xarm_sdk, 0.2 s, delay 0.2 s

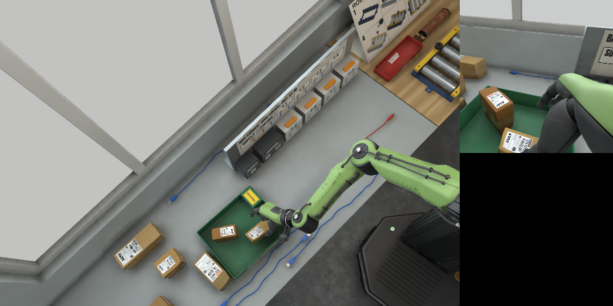R 382 -616 145, 48 -16 -86, -20 -98 6, 50, tips 15 2 124, 15 91 126, 6 43 74, -10 40 66. Base. Camera 499 -371 1621, -17 -32 -93, -63 76 -15
arm.set_servo_cartesian([381.8, -615.9, 144.9, 175.9, -30.2, -9.7])
arm.set_gripper_position(439)
arm.move_thumb(14.8, 2.4, 124.5)
arm.move_index(15.1, 90.7, 125.6)
arm.move_middle(6.4, 43.2, 73.7)
arm.move_ring(-9.8, 40.2, 66.2)
base.move(0.0, 0.0, 0.0)

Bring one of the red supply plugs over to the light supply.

arm.set_servo_cartesian([381.7, -616.4, 150.9, 175.2, -30.2, -9.4])
arm.set_gripper_position(454)
arm.move_thumb(14.8, 0.9, 124.5)
arm.move_index(15.1, 93.7, 125.6)
arm.move_middle(6.4, 43.3, 73.4)
arm.move_ring(-9.9, 40.2, 67.0)
base.move(0.2, 0.0, 0.0)
